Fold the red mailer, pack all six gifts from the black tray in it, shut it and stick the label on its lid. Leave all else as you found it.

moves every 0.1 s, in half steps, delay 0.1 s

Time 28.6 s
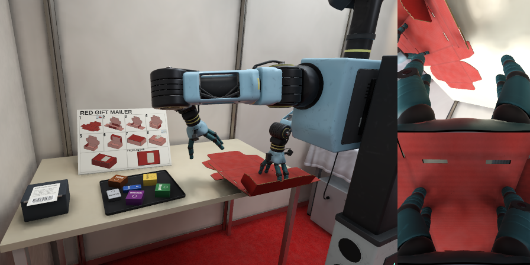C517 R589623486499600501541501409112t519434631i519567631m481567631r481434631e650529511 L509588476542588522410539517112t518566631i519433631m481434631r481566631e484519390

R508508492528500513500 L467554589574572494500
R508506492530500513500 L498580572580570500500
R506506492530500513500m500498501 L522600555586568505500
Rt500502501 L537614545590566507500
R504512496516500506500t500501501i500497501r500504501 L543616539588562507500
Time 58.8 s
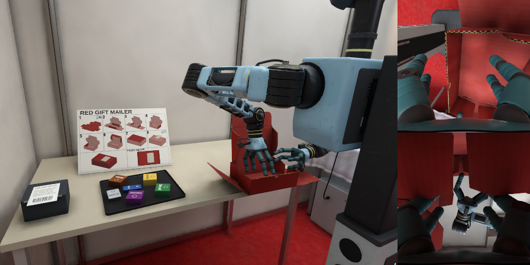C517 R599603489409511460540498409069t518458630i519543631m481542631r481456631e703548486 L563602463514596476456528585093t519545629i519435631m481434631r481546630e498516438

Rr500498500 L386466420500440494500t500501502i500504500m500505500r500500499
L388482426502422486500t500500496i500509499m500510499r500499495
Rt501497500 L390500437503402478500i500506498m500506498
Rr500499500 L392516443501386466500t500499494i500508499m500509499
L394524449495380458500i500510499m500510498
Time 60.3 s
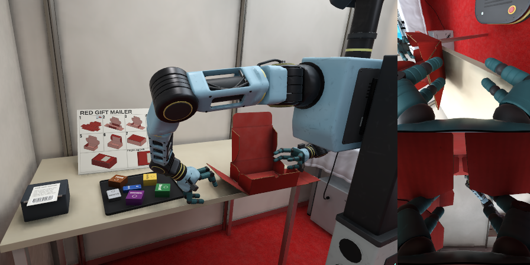C517 R599603489409512460540497408070t518457631i519543631m481542631r481457631e702548486 L512615436571564530441577475059t519538620i519462620m481462620r481537620e487520374

Rr500498500
hold
Rt502497500
hold
Rr500498501
L500502506
hold
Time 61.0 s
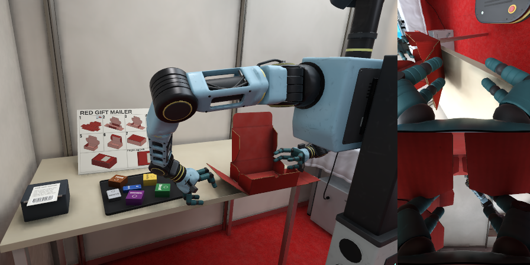C517 R599603489409511460540498408070t519457631i519543631m481542631r481457631e702548486 L512615436571564530441577475060t519538620i519462620m481462620r481537620e487520375

Rr500498500
hold
L502500502
Rt501498501
hold
L514506510
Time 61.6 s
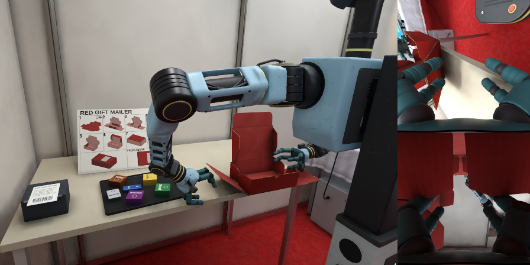C517 R599603489409511460540498408070t519457631i519543631m481542631r481457631e702548486 L512616436571564530441577475060t519538620i519462620m481462620r481537620e487520375

Rt501498500 L535518525500502500500
L555516538498502504500
Rt501498499r500497499 L561500546496502510500e498506516
L559476548491502518500e502496492
Ri500499501 L553450548489502524500
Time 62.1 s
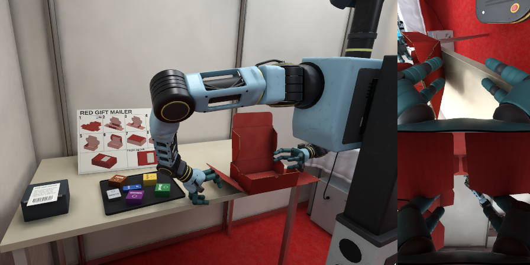C517 R599603489409511460540498409069t518457632i519543631m481542631r481458631e702548486 L519617441570565529440576475060t519538620i519462620m481462620r481537620e486521379

Rt501497499r500496500 L546436553489500530500
L542434563487500534500
L542438567487500534500m500500501
L550446568489500532500
Rt501497500 L560454562491498526500
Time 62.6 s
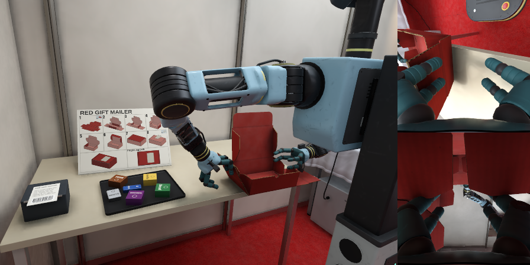C517 R599603489409511460540498409069t518457631i519543632m481542631r481457631e702548486 L528607451556580522426560470060t519538620i519462620m481462620r481537620e486519378

L572462554493498522500
Ri500500499 L579474546491498520500
L583486541491498522500
L581502535487500528500m500500499
L577516532487500536500
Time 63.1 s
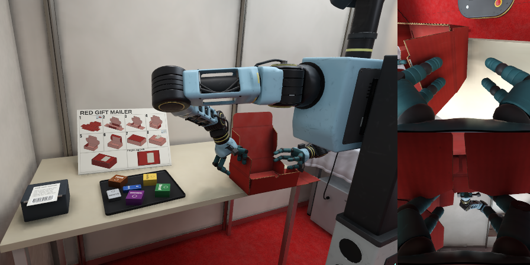C517 R599603489409511460540498409070t518457631i519543631m481542631r481457631e702548486 L541600461542589517417545467059t519538620i519462620m481462620r481537620e484519392

L569534528485500540500
L557552524485500542500i500497501m500496501
Rt502499500r500499500 L543562519485500542500i500496501m500495501e546548623
L532566513485500542500i500496501m500495501e551592586
Rr500499500 L522554509487498534500e545604545
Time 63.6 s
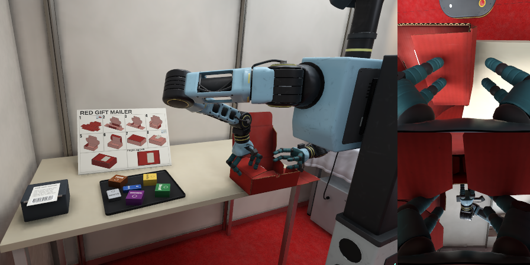C517 R599603489409511460540498409070t518456631i519543631m481542631r481456631e702548486 L553607466518598507409519464058t519538620i519463620m481463619r481537620e488522419

Ri500501500 L512536504i500497501m500499500
L504520500m500501500
hold
Lm500501500
Li500500501m500501500
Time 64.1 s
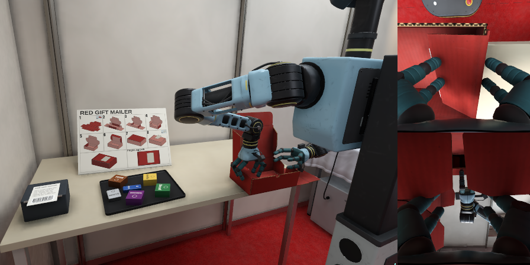C517 R599603489409511460540498409069t519457631i519543631m481542631r481457631e702548486 L556613467504600502407504462061t519538620i519460620m481461620r481537620e494535425

hold
Rt501499500 L496508498t500492494i500509494m500509494r500492494
Rr500498499 L496518496
Ri500502500 L494526496t500493494i500508494m500508494r500493494
L496532496t500503502i500507495m500506496r500503502
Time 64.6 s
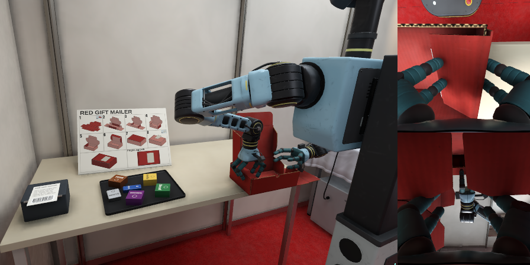C517 R599603489409511460540498409069t519457631i519543631m481542631r481458631e702548486 L555614467504600502407504462051t518532616i519466617m481467616r481533616e494536425

L496534498500498502500t500498500i500504500m500503500r500497500
Rt501498500r500497500 L494532498t500496499i500504500m500504500r500494499
L492530498500498500500
L490526496t500496498i500502500m500503499r500495497
Rr500497500 L490526496t500498499i500502499
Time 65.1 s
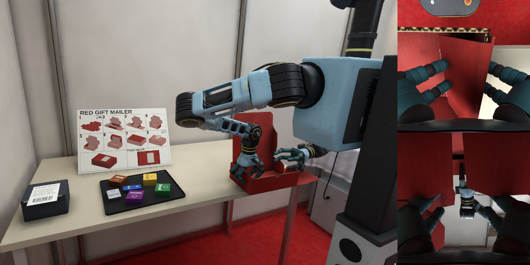C517 R599603489409511460540498409069t519457631i519543631m481542631r481458631e702548486 L555620467503600502408504462039t519528614i519473614m481474613r481528615e495538424

L490524496t500498498i500502499m500502499r500497498
Rt501497500 L490522496i500503498m500502499r500498498
Rr500496500 L490518496r500498498
Lt500499498i500503497m500502498r500498498
Lt500498498m500503498r500498498
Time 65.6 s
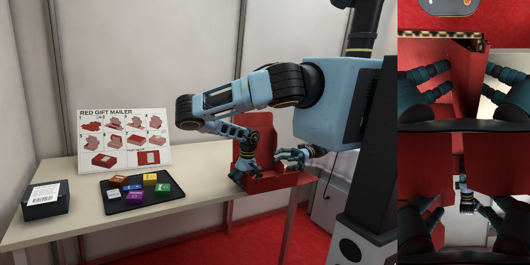C517 R599603489409511460540498409070t519457631i519543631m481542631r481458631e702548486 L553624466503600502408504461034t519525612i519475612m481476611r481524611e495539423

Lt500497497i500504497m500504497r500497497
Lt500495496i500506495m500506495r500495495
R500500500500500500500t501498500r500496501 Lt500494497i500508495m500508495r500493496
Lt500495498i500508495m500508496r500493497
Ri500501501 Lt500496499m500508497r500494498
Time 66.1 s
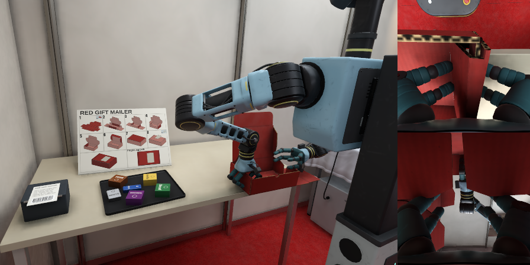C517 R599603489409512460540498409070t519457631i519543631m481542631r481457631e702548486 L553625466503600502408504461024t519520607i519480608m481479608r481519607e495540423

Rr500498500 Li500507496m500507496r500494497
Lt500496498m500508496r500494497
R500504500i500499500 Lt500496498i500507496r500493496
R500508502494500500500r500499499 L498502496t500495498i500508496m500509495r500492496
R500514502490500500500t500500499r500500499 L494504494t500495497i500508495r500492495
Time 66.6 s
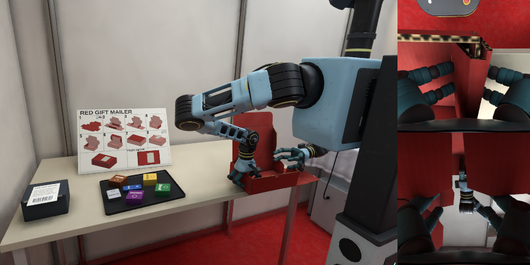C517 R599603490409512460540498409072t519456631i519544632m481542631r481455632e703548486 L552625466503600502408504461021t519518607i519481608m481481608r481518607e494540423

L494504494i500508495m500510494r500492495
L494504494i500509495r500492495
Rt501499500i500500499 Lt500496497i500508495m500509494r500492495
Lt500496497i500508495m500509495
R500512502 L496502498t500496497m500508495r500493495
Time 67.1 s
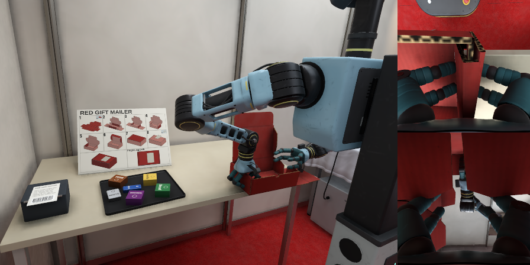C517 R599603490409510459541497409069t518457631i519543631m481542631r481458631e702549486 L552625465503600502408504461015t519515607i519484607m481484606r481515606e494540422

Lm500508495r500493495
Lt500496497i500507496r500493495
Rr500496500 Lt500496496m500508495r500492495
Rt502498501 Li500507496
Lr500492495
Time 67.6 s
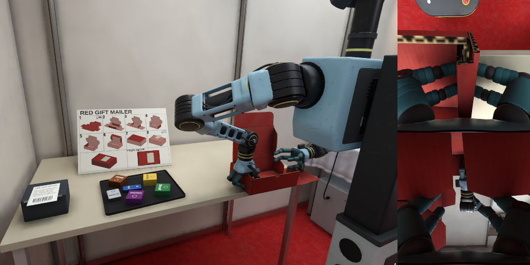C517 R599603489409511459540497409069t518458631i519543631m481542631r481458631e702549486 L551626465503600502408504461010t519513606i519487605m481487605r481512605e494540422

Lt500496496i500506496m500507495
Rt502497500r500496500 Lt500491494i500510494m500511494r500488493
Rr500495500 Lt500491494i500511495m500512494r500487493
Ri500500501
R502512504492502500500r500495499 Li500510494r500488492
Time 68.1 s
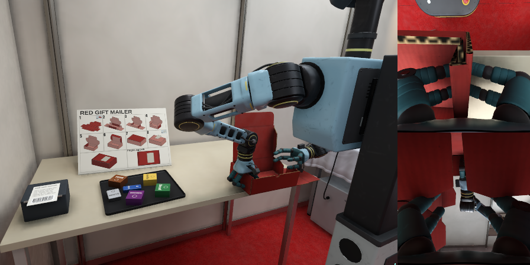C517 R599603489409511459541497409069t518457632i519543631m481542631r481458631e702549486 L551626465503600502408504461004t519510605i519490605m481490605r481510605e494540422

Rt502498499 Li500510493m500511492
Lt500492494r500487491
hold
hold
Rr500495500 L502508502498500502500
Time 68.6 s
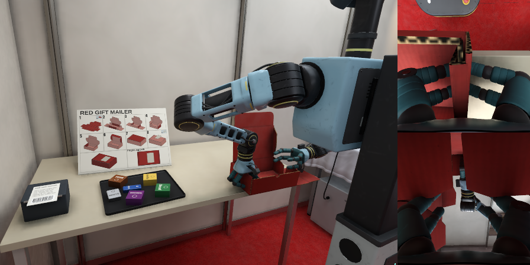C517 R599603489409511460540497408069t519458631i519543632m481542631r481457631e702549486 L551626465503600502408504461003t519510606i519491606m481491606r481510606e494540422

L502514502t500494495i500507495m500509494r500490493
Rt501497500 L502520502t500495497i500505497m500506496r500492495
R502512504i500500499 L502526500t500496498i500503499m500505498r500494497
L502530500t500498499i500504497m500505497r500495498
L502530502t500499500i500504498m500504498r500496499
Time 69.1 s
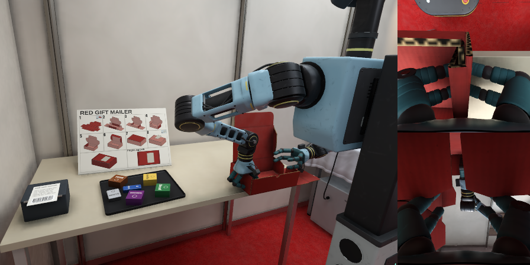C517 R599603489409511460540497408069t519457631i519542631m481542631r481457631e702549486 L551626465503600502408503461004t519510605i519490605m481490605r481510604e494540422

Li500503499m500504499
Ri500502500 Lm500503500r500497501
L500526500t500498500i500502501m500502501r500497502
Li500501501
Ri500502500
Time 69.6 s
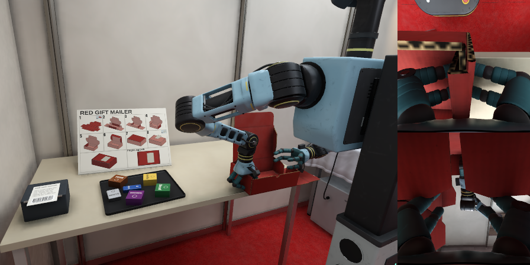C517 R599603489409511460540497408069t519456631i519542631m481542631r481456631e702549486 L551627465503600502408503461004t519511605i519490604m481490604r481511603e495541422

Lt500499501
Ri500502500r500497500
hold
R500508506i500502500 L500520502t500498500i500503500m500504500r500496501
R500484506 L500514502t500496497i500506497m500507497r500493498
R504460506492500498500 L500510502t500495498r500492498
R524446507486504494500t501499499 Lt500495498i500506497
R550446504478508487500t500501500i500499500 L500510500
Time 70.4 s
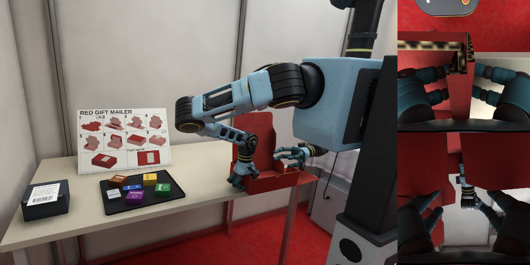C517 R600600490409511460540494408073t520455631i519544631m481542631r481455631e703548486 L551627465503600502408503461004t519511606i519490605m481491605r481510604e495541422

R586462501469514477500t499502500r500499500
R616478500459518471500
R634490500453520465500
R634496500453520465500r500501500
R598498499465514475500r500502500
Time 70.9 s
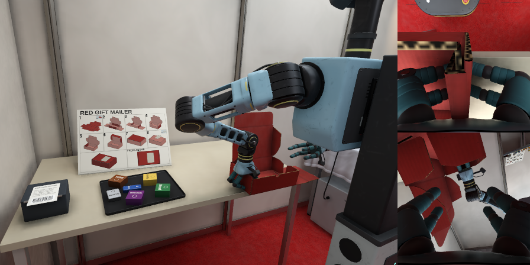C517 R619594491408519467526467409070t519457631i519543631m481542631r481455631e715532481 L551627465503600502408503461004t519510606i519490605m481491605r481510604e495541422

R556500500478508485500
hold
hold
hold
R500500498
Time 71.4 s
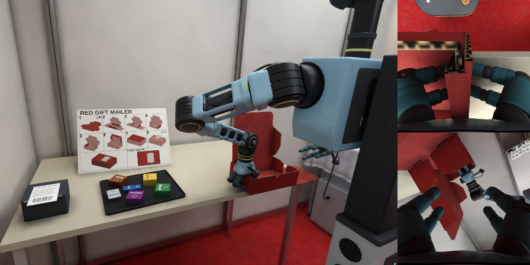C517 R629594491408523469518454413070t519457631i519543631m481542631r481456631e719523478 L551627465503600502408503461004t519510606i519490605m481491605r481510604e495541422

hold
hold
hold
R498500496
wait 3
Rm500501500
Rt500497501i500503501m500504501r500497501
Rt500489501i500511501m500511501r500489501
Rt500485502i500518501m500518501r500482501
Rt500485500i500519499m500519499r500481499
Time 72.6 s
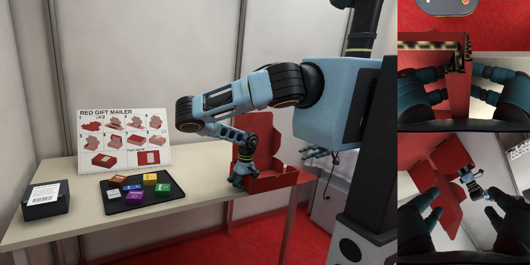C517 R629594491408523469518454413078t519453632i519547632m481547632r481453632e719523478 L551627465503600502408503461004t519510606i519490605m481491605r481510604e495541422

Rt500487499
Ri500507499
Rm500503499
hold
R506504498496500496500t500506500i500494500m500494500r500506500
R534522497473508473500t500512500i500488500m500488500r500512500
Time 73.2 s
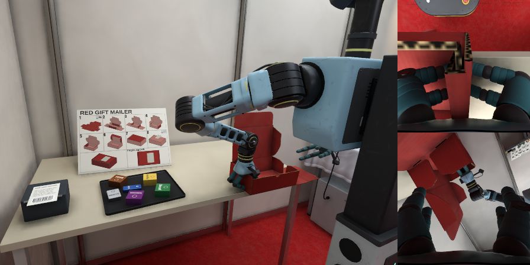C517 R629594491408523469518454413112t519434631i519566631m481565631r481435631e719523478 L551627465503600502408503461004t519510606i519490605m481491605r481510604e495541422

R566544496448518446500i500488500m500488500r500512500
R592560495428530426500t500510500i500489500m500489500r500511500
R604568495421540417500t500511500i500489500m500489500r500511500
R608570495421548415500t500511497i500489497m500489495r500511496
R602576495427552418500t500510492i500489492m500489490r500511491
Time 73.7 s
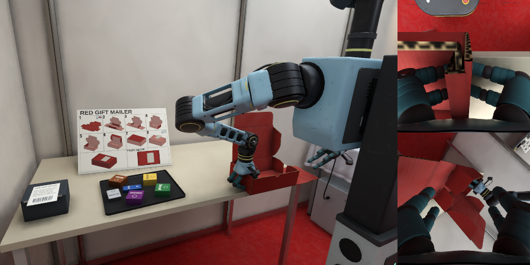C517 R641603490415543469487427433084t519450632i519551631m481550631r481450631e721518476 L551627465503600502408503461004t519510606i519490605m481491605r481510604e495541422

R580590496438542442500t500507493i500493495m500493495r500507495
R552606498449530474500t500507499i500489500m500489499r500511499
R524624501462516509500t500502495i500497494m500498496r500502495
R502636502469508529500t500504499i500492498m500493498r500507498
R490632502479502539500t500499496i500502494m500502495r500498495
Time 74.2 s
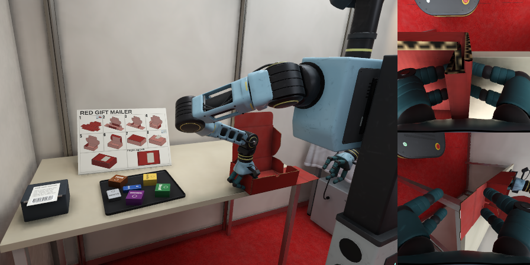C517 R656622490424556467449417477057t519463625i519536627m481536625r481464626e719524477 L551627465503600502408503461004t519510606i519490605m481491605r481510604e495541422

R484620502483502539500t500502499i500497499m500497499r500503499
R482602499487502536500t500507498i500490498m500490498r500510498
R484568498491502524500t500501500i500499500m500499500r500501500
R488536496t500503499i500496498m500496498r500505498
Rt500494499i500508498m500508499r500492498
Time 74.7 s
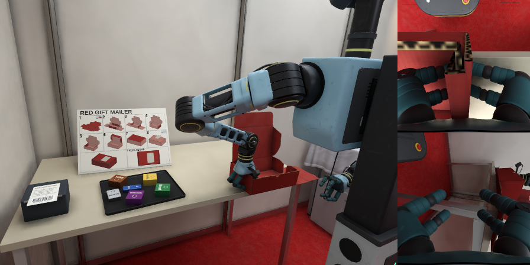C517 R654644491412530462472405490046t519468622i519530622m481530622r481470622e700558478 L551627465503600502408503461004t519510606i519490605m481491605r481510604e495541422

hold
hold
hold
R472492495502498500500
R448484492e518476513
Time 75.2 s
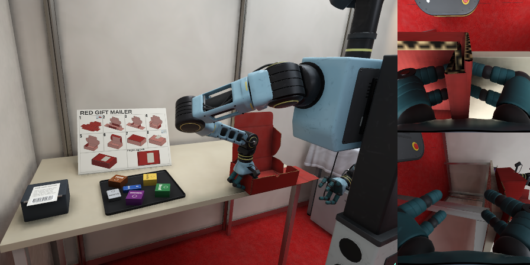C517 R653645490412528463473404490059t519462621i519537620m481537621r481463620e697561478 L551627465503600502408503461004t519510606i519490605m481491605r481510604e495541422

R444470492502498498500
R458454493502498494500
R480438495502498492500
R494426500504500490500
R496416502509500480500
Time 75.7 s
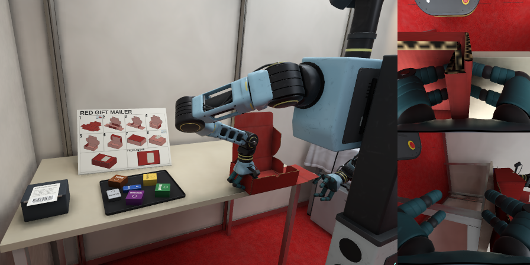C517 R645639489413531462471405489060t519462620i519538620m481537620r481462620e704553480 L551627465503600502408503461004t519510606i519490605m481491605r481510604e495541422

R492410504513498470500m500501499
R484406503515498462500
R474406507519498457500
R460408511521500453500m500502500
R447410518524500451500
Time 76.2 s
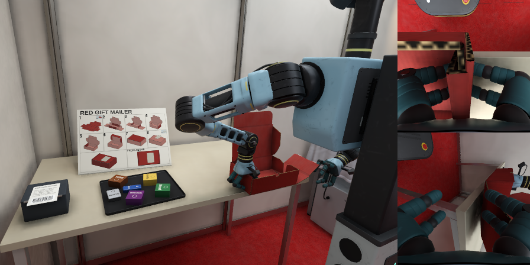C517 R644623490422551464452414481060t519462620i519538620m481537620r481462620e716531480 L551627465503600502408503461004t519510606i519490605m481491605r481510604e495541422

R433416524524500451500
R425424528521500455500
R419434527519500459500
R415442519517502465500
R412452505515502470500
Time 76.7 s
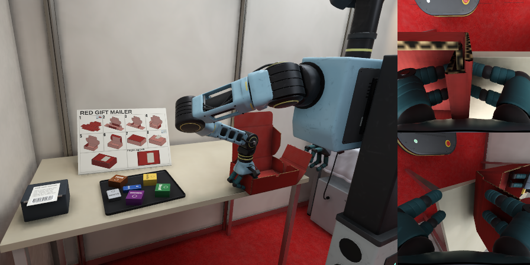C517 R632608494444578473428438469060t519462620i519538620m481538620r481462620e718522479 L551627465503600502408503461004t519510606i519490605m481491605r481510604e495541422

R408460491513502476500
R407472477511502478500
R409484467511500476500
R413502465515500470500m500501501
R421518466517500463500m500501501e388572567
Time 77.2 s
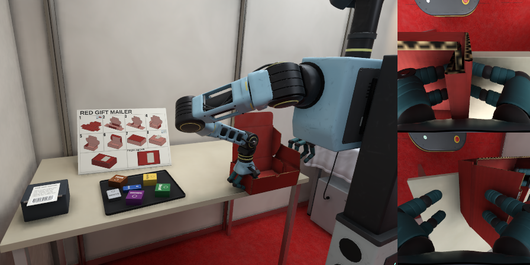C517 R615601493459589480418454465059t519462620i519537620m481538620r481462620e709531489 L551627465503600502408503461004t519510606i519490605m481491605r481510604e495541422

R431540470519502459500i500503500
R445556474521500457500m500505501
R461566481519500457500i500504500
R472564485517500461500i500501500m500505501
R484548490513500470500m500504501
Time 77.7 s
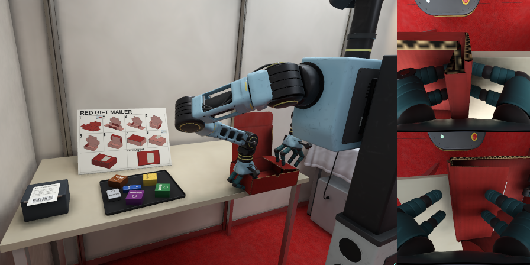C517 R602608488484598492410482461060t519462620i519538620m481537620r481462620e687545499 L551627465503600502408503461004t519510606i519490605m481491605r481510604e495541422

hold
hold
Rm500501501
hold
Rm500500501
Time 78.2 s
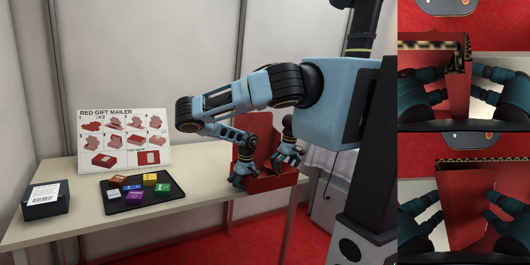C517 R601614487496600498408496460060t519462620i519538620m481540620r481462620e677549501 L551627465503600502408503461004t519510606i519490605m481491605r481510604e495541422

R502504498t500508494i500491494m500491495r500508494
R504512500m500491494
R508522502t499504497i500492494m500491494r500502498
R508528504t499497502i500495495r500497502
R508532504i500496496m500502501
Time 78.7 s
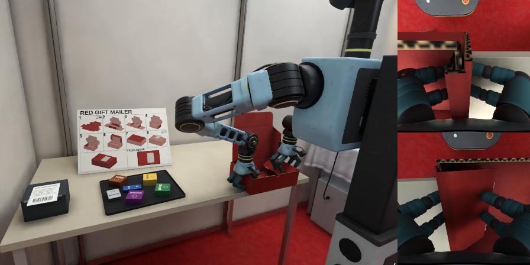C517 R601615487496600498408496460047t519467616i519531614m481533616r481467616e678550500 L551627465503600502408503461004t519510606i519490605m481491605r481510604e495541422

R510532504i500497497
R512530504500498500500t500504498i500496499m500495498r500506498
R512528504t500506498i500496500m500492497r500509498
R510524504t500506498m500492496r500508497
R510522504t500504498i500498500m500494497r500506498
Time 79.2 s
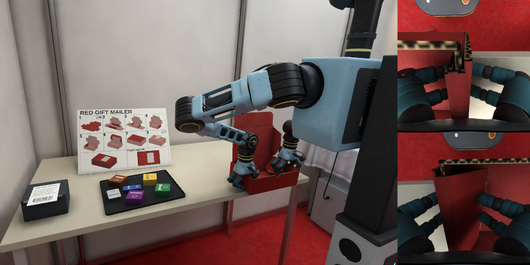C517 R603621488497600497409496460041t518467617i519524610m481529615r481468617e679551499 L551627465503600502408503461004t519510606i519490605m481491605r481510604e495541422

R510520504t500504497i500498499m500495496r500505496
R510518504t500504497
R508514502t500504497i500498499r500504496
R508510502t500504496i500497498m500497497r500504496
R508510502t500504497i500496498m500497498r500504497
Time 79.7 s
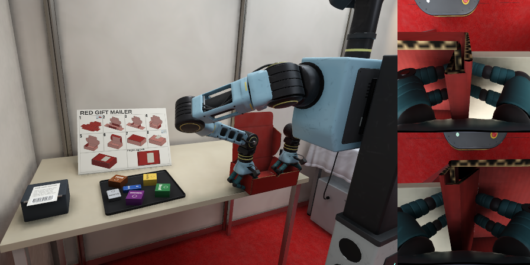C517 R605625489496600497409496459032t518474613i519522609m481523610r481476613e680551498 L551627465503600502408503461004t519510606i519490605m481491605r481510604e495541422

R508508502t500504496i500494497m500495496r500505495
Rt500506496i500491497m500492496r500507495
Rt500505496i500490497m500491496r500506495
R506504502t500504498i500490497r500505497
Rt500502499i500491497m500492497
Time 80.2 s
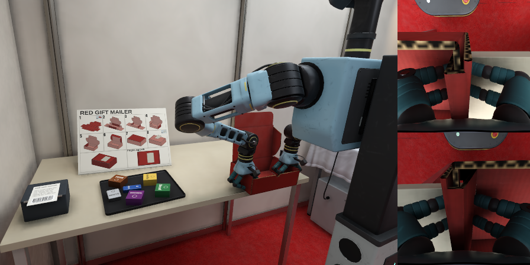C517 R605626489496600497409496459021t518481607i519518607m481519607r481483607e681552498 L552627465503600502408503461004t519510606i519490605m481490605r481510604e495541422

Ri500491496m500493496r500504497
Rt500502498m500493496r500505497
Ri500492496m500493496r500505497
Rt500503498i500492496r500505497
Ri500492496m500493496r500506497
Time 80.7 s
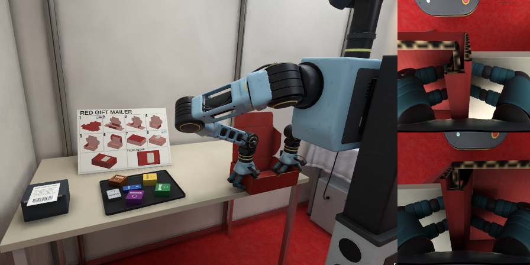C517 R605626489497600497409496460016t518483607i519515606m481515606r481484606e681552498 L552627465503600502408503461004t519510606i519490605m481490605r481510604e495541422

Ri500492495
Rt500503497i500492495m500493495r500506496
Ri500492495r500506496
Rt500503497m500494496
Ri500493496m500494496r500506496
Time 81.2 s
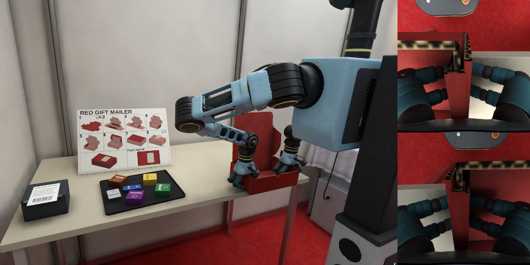C517 R606626489497600497409496460011t518485606i519512605m481512605r481486605e681552498 L552627465503600502408503461004t519510606i519490605m481490605r481510604e495541422

Ri500493496m500494496
Rt500508496i500488495m500490495r500510495
Rt500508495i500489494m500490494r500511494
Ri500489493m500490494r500511494
Rt500506496i500488492r500512493
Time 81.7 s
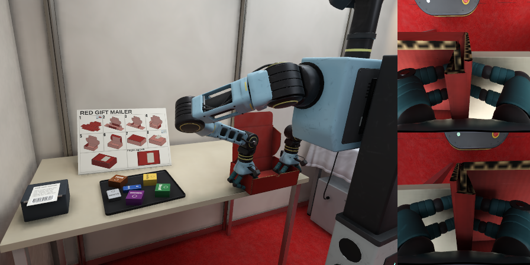C517 R606626489497600497409496460004t518488606i519508605m481508604r481488605e681552498 L552627465503600502408503461004t519510606i519490605m481490605r481510604e495541422

Ri500488491m500490492r500512492
Ri500489492m500491493r500511493
R500506500500500500500t500504497i500491494m500493495r500509495
R500512500500500498500t500503498i500493495m500495496r500507496
R500520498t500502499i500494496m500496497r500506497
R502526498t500501500i500495498m500497498r500505498
R502528498500498500500m500497499r500504499
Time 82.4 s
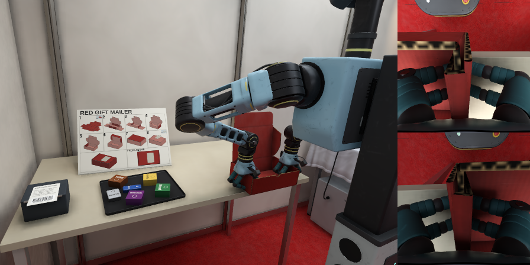C517 R606627489497600498408497460004t518488606i519508604m481508604r481488604e681552498 L552627465503600502408503461004t519510606i519490605m481490605r481510604e495541422

R502530498t500501500i500497500m500498500r500503500
Rr500503501
Rm500499501r500503502
hold
Rt500501500i500498501r500502502
hold
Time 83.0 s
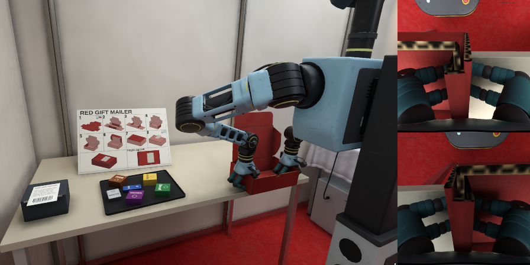C517 R606628489497600498408497460004t518487606i519508604m481508604r481488604e680552498 L552627465503600502408503461004t519510606i519490605m481490605r481510604e495541422

Rm500499501
hold
hold
R502512500r500503500 L498502498t500497499r500493497
R502500504 L498494502t500498499i500506497m500506497r500494498
R503496524i500497500m500498500e502488508 L501492520i500505497m500505497r500495498
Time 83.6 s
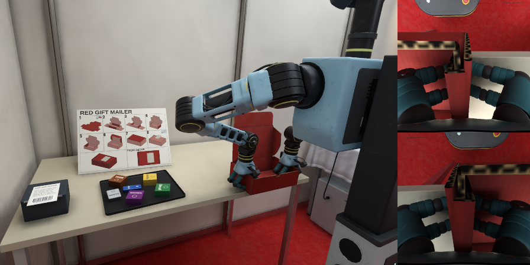C517 R606628489497600498408497460005t518487606i519508604m481509605r481488605e680552498 L552627465503600502408503461004t519510607i519490606m481490606r481510605e495541422

R505496548m500498499e502482510 L503492544t500499499r500495498
R508498568i500496499r500504499e502478512 L506494566
R510500578500498500500m500497498 L510496576500500500500i500505497m500505497
R511500584 L510498580r500496498
R510500580 L510498578m500504497
